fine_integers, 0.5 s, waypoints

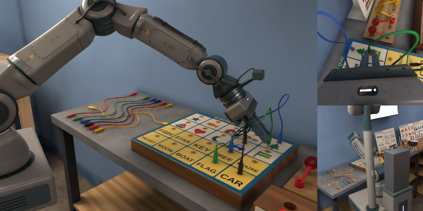R 666 -352 903, 38 -57 -73, -84 -55 -1, 9. Base. Camera 96 -759 1222, 48 81 -34, 86 -51 0
66595,-35235,90287,23242,-12608,9213,928,0,0,0

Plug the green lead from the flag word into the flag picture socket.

66631,-35355,89602,23249,-12616,9200,0,-3,0,1
